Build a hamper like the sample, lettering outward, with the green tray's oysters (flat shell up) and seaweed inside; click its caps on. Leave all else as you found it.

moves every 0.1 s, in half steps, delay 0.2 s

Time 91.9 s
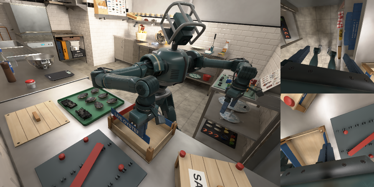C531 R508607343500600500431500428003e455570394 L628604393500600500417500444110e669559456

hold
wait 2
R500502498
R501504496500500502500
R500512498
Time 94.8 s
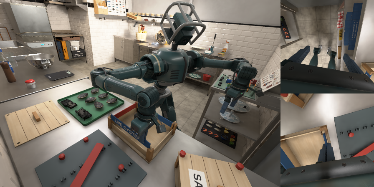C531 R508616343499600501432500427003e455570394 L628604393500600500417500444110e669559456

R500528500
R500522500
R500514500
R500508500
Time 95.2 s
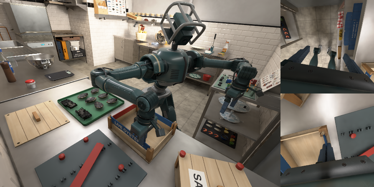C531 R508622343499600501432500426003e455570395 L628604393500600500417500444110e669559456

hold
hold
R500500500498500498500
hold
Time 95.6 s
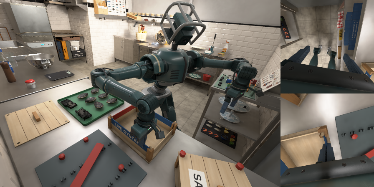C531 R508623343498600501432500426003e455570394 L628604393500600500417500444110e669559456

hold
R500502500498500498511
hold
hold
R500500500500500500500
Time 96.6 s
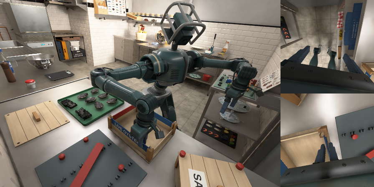C531 R508622343499600501432500426014e454570395 L628604393500600500417500444110e669559456

R461468492502524502505
R447482488502532502500
R441494487502536502504
R437500486501538504500
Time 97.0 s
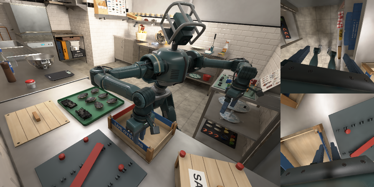C531 R501615341498600501422499437023e453568397 L628604393500600500417500444110e669559456

R437500486501538504505
R439500487502538502500
R439500487502538502505
R439500487501538504500
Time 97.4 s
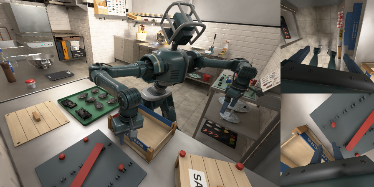C531 R488615339497600503408498461032e450565401 L628604393500600500417500444110e669559456

R439500487503538505504
R439500487504538503500
R439500487502538502505
R437500486501538504500
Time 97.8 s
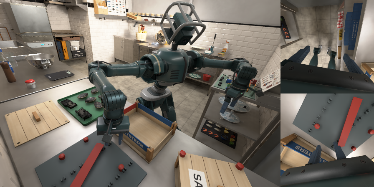C531 R475615336496600507401497488041e450564403 L628604393500600500417500444110e669559456

R439502487501538504504
R443510487501536504500
R449520490502532502500
R467530493502522502500
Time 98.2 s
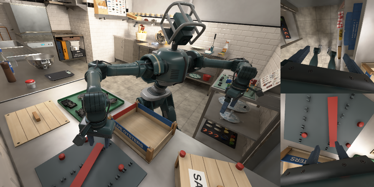C531 R462616334495599509401494516050e449564403 L628604393500600500417500444110e669559456

R486534496
R498522500
hold
R500500500
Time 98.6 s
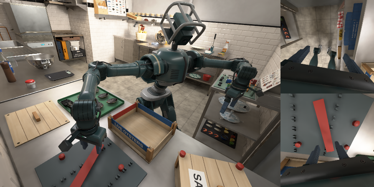C531 R458622333495599510404493526050e450564402 L628604393500600500417500444110e669559456

hold
hold
R498516502
R497532506
R495544507
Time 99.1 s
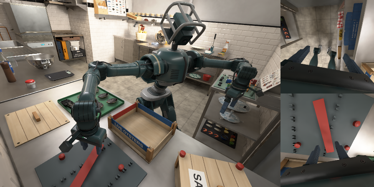C531 R457623333495599510404493525050e450564402 L628604393500600500417500444110e669559456

R495548507500502500500
R497544506
R497538504
R500526502
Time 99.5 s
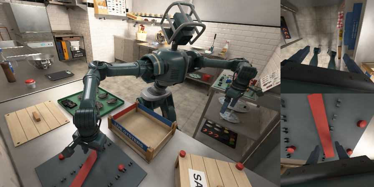C531 R456632335495599510404492526050e450564402 L628604393500600500417500444110e669559456

R500516502
R500508500
hold
hold
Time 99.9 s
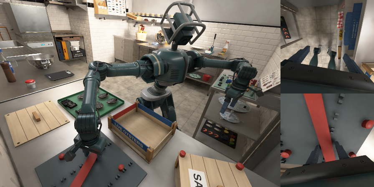C531 R456636335495599510404493526050e450564402 L628604393500600500417500444110e669559456

R500500500500500502460
R500500502500500502460
R500500500500500500460
R500500500500500500462
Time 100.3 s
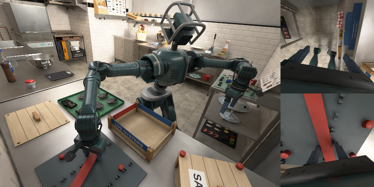C531 R456637335494599510404492526038e450564402 L628604393500600500417500444110e669559456

hold
hold
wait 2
R500496500
R500482500e495508503
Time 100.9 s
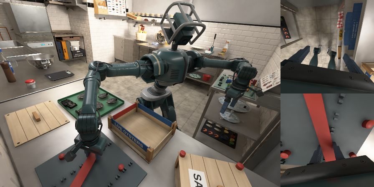C531 R456637335494599510404492526035e450564402 L628604393500600500417500444110e669559456

R500462500e495506507
R500436500e497494506
R498414500e497490506
R502402500
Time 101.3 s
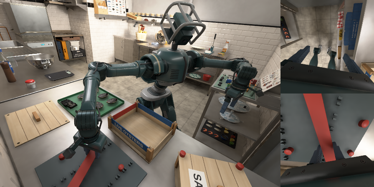C531 R456629335494599510404492526035e449564403 L628604393500600500417500444110e669559456

R508402503501498496500 L500496500
R530416517500494490500 L500484500
R556430529497490481500 L500464500500498500500
R579456538494486473500 L498438500500494500500
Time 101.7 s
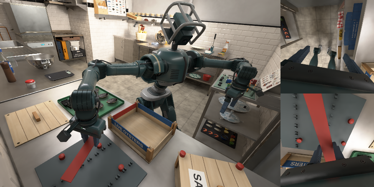C531 R459609336498600510403495524035e448563405 L628603393500600500417500444110e669558456

R592478546495484467500 L498420500500486500494
R598492549495482465500e484496538 L496412499500472500500e481436503
R600494548495482465500 L494414499500456500492e477430505
R600492548498482463500 L492428497500444500500e477444503
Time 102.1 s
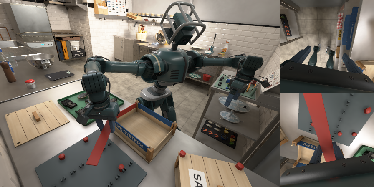C531 R477603345518598506402517513035e445560413 L628587393500600500424500435104e667549456

R600492548500482464500 L490448497500436500494
R600494548500480464500 L492466497500432500500
R600492550502480464500 L490478497500430500493
R600492550503482464500 L490488497500430500500
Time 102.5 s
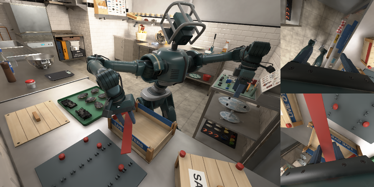C531 R498601354541591507409541499035e443561417 L626575393500600500460500409091e662540456

R600492548504482462500e501518494 L490494497500432500493
R600492548506482462500 L492498497500432500500
R600490548505480464500 L490500497500432500494
R598490547507480465500 L490500498500432500500e491482505
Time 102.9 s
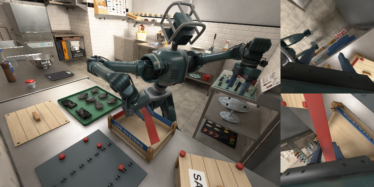C531 R519599364561577516423563489035e443564417 L624573392500600500509500400077e660537456

R598490547509482465500 L490500498500432500493
R596490547511482465500 L490500497500430500500
R596490545511480467500 L492500497500430500494
R594490545513480468500 L492500497500432500500
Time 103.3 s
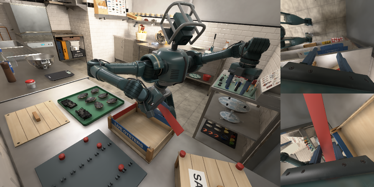C531 R540597374575559530444581483035e445566410 L622574392500600500556500417064e658534456

R594490545513482468500 L490500497500432500493
R592490545515482468500 L490500497500430500500
R592488545517480470500 L490498498500430500493
R593488543517482470500 L492500499500432500500
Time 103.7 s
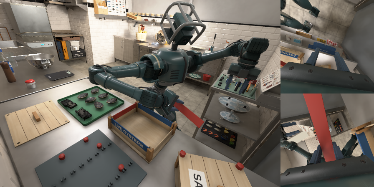C531 R561595383581537546467593485035e452570398 L620573391500600500589500455051e656531456

R591488542517482470500 L492500497500432500494e487480504
R587490542518482472500 L490500497500432500500
R581490537518484476500 L490500497500432500493
R563492528513488482500e563532459 L490500498500430500500
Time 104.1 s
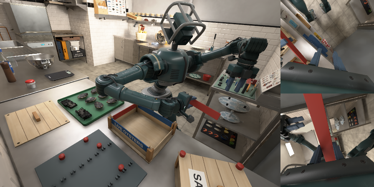C531 R580592392579513560489599493035e466577383 L618573390500600500600500503038e653528457

R542494519508492487500e542518474 L490500498500432500494
R521498511505496493500 L490500498500436500500
L492502497500444500500
L494514497500460500500
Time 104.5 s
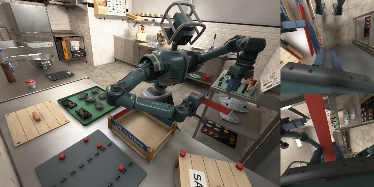C531 R590591396575500566500600500035e476582376 L616574390500600500586500550025e651525457

L496522499500478500500
L500518502
hold
hold
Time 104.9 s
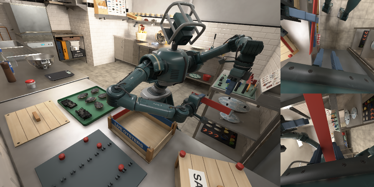C531 R591592396575500566500600501035e476582376 L615577390500600500575500566025e650525457

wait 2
L491502493
L480506483
L467510475
L460512468500498500500
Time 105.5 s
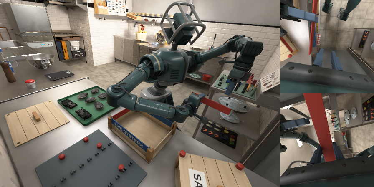C531 R591591396575500566500600500035e476582376 L614577389500600500575500566025e649526455

L455514465
L457514465
L466510472
L478506483
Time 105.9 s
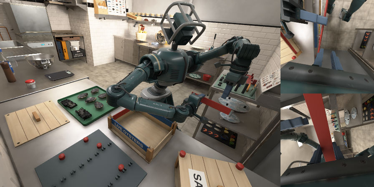C531 R590592396575500566500600500035e476582376 L606580382500600500575500567025e641528448

L489504492
hold
hold
hold
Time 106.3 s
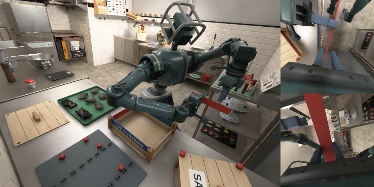C531 R590591396575500566500600500035e476582376 L601581379500600500575500567025e637529446

hold
L500512498500498500495
L498526498500498498493
L498536500
L498538500
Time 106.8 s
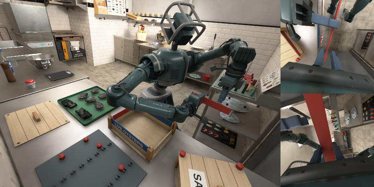C531 R590591396575500566500600500035e476582376 L601584379500600500574500567017e638530445

L502536500
L502528500
L500516500
hold
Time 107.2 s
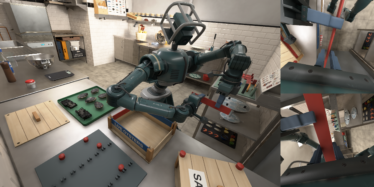C531 R590592396575500566500600501035e476582376 L601591379500600500574500567018e639533444

hold
L500500500500500500482
hold
hold
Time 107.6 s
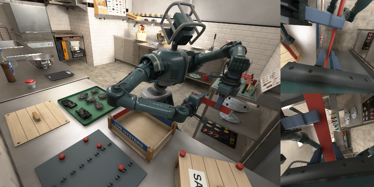C531 R590591396575500566500600500035e476582376 L601592379500600500574500567016e639533444

hold
hold
hold
R502500500498500500517
hold
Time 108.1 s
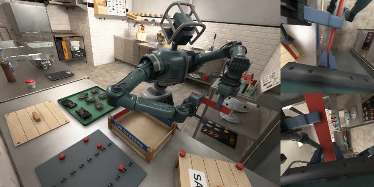C531 R590592396575500566500600501035e476582376 L602592379501600500574499567003e639533444

hold
hold
hold
hold
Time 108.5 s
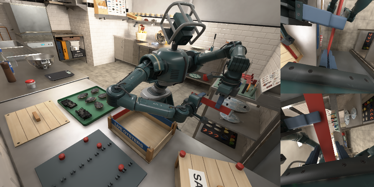C531 R591592396575500566500600500052e476582376 L601592379500600500574500567003e639533444

R493500495
R480500483
R466500471500500502500
R455500463497500504500
R440504467488500512500
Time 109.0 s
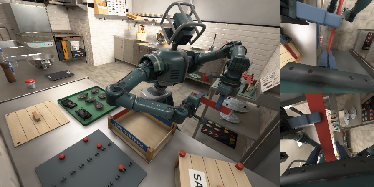C531 R587592393575501566499600500052e474581378 L601592379500600500574500567003e639533444

R425510476476498527500
R415514487466498537500
R410514490461500541500
R408516490461500543500
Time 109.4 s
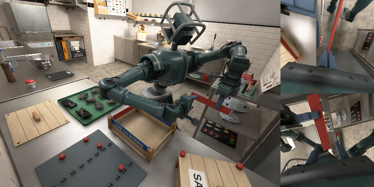C531 R571593388573523564482597485052e464575385 L601592379500600500574500567003e639533444

R409516488461500543500
R409516488461498543500
R407514488461498545500
R407514488459500544500
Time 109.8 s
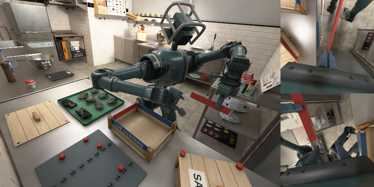C531 R552596386560561552454579460052e454570395 L601592379500600500574500567003e639533444

R407514488459500542500
R407514488461498543500
R407512488461498545500
R409512488461498545500e482504528
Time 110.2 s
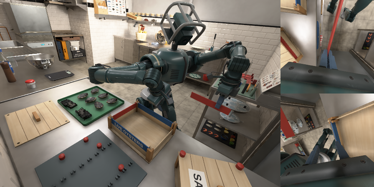C531 R532599383536588530433547442052e449568403 L601592379500600500574500567003e639533444

R411510488463498541500
R423508488470498536500
R445506492478500527500
R468504495485500516500
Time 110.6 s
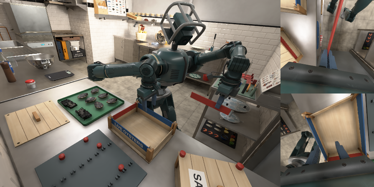C531 R513601381507600506425509434052e445569410 L601592379500600500574500567003e639533444

hold
hold
R500500500
hold
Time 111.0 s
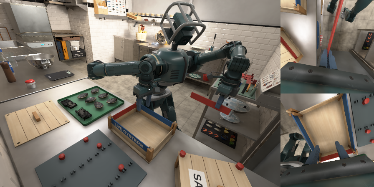C531 R509601381500600500425500434052e444568412 L601592379500600500574500567003e639533444

B500501497
B500501489
B500503478
B500504466
B500506455
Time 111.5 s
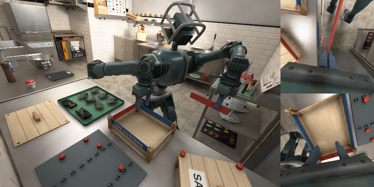C531 R506601383500600500423500437052e443568416 L599592378500600500576500565003e638533442

B500507445
B501508437
B501508430
B501509425
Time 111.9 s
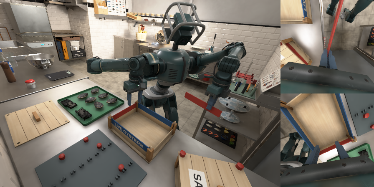C531 R494601393500600500414500449052e436568436 L584592374500600500585500552003e633533431

B501509421
B501510420
B501510420
B501509423
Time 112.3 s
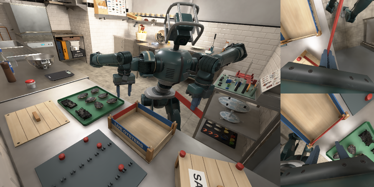C531 R478601411500600500405500470052e432568466 L562592372501600500595499532003e623533417

B501508427
B501508432
B500508439
B500506448
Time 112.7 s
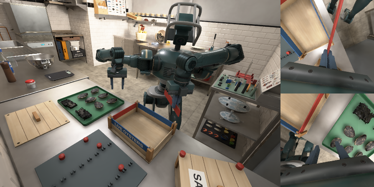C531 R467601432500600500400500491052e434568496 L541592376501600500599499510003e610533406

B500505459
B501504470
B500502482
B500501493
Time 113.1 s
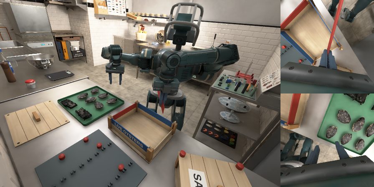C531 R463601445500600500400500504052e439568512 L529592380501600500600499498003e601533401

hold
hold
hold
hold
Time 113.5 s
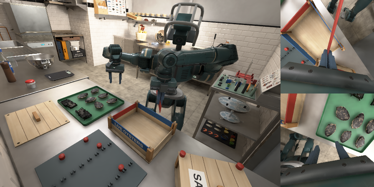C531 R463601446500600500400500506052e439568514 L528592380500600500600500496003e601533400

L500500500500502500500
L496502497500510500500
L493502493500522500500
L487504490500538500500
L482506487500552500500
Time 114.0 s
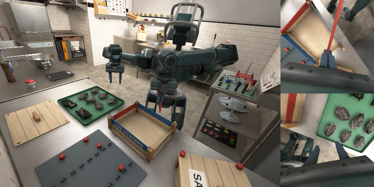C531 R463601446500600500400500506052e439568514 L528592380500600500600500491003e600534400

L480508487500562500500
L479508489500566500500
L483508491500568500500
L485508494500568500500
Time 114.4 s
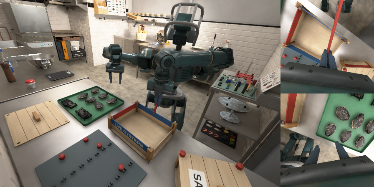C531 R463601446500600500400500506052e439568514 L524593377500600500589500454003e595539399

L484508496500568500500
L486508500500570500500
L490508500500570500500
L493506503500568500500
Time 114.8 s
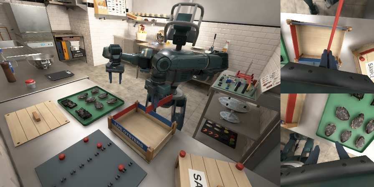C531 R463601446500600500400500506052e439568514 L520595376500600500556499417003e592543399

L498506502500568500500
L501508504500570500500
L506508503500570500500
L507508505500568500500
